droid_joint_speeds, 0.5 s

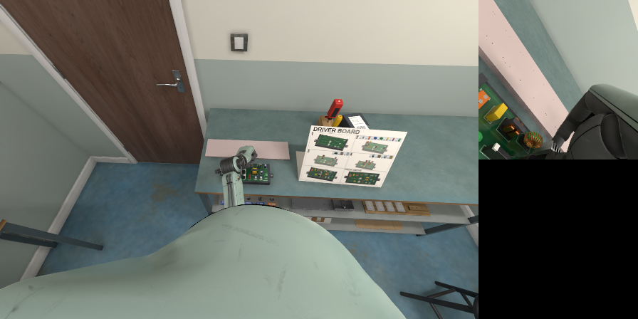R joints -20 2 98 -32 -62 11, 611 76 64, 16 -40 -90, 98 13 12, 0, tips 19 44 148, 21 71 150, 9 53 76, -13 51 68. Torso joints 752. Base. Camera 98 16 899, 52 12 -84, 23 -97 0

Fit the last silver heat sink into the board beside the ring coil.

[0.00, 0.00, -0.01, 0.00, 0.01, 0.01, 0.96, -0.003, -0.026, 0.006, -0.004, 0.023, 0.005, 0.000, 0.000, 0.000, 0.000, 0.000, 0.000, 0.000, 0.000, 0.000, 0.000]
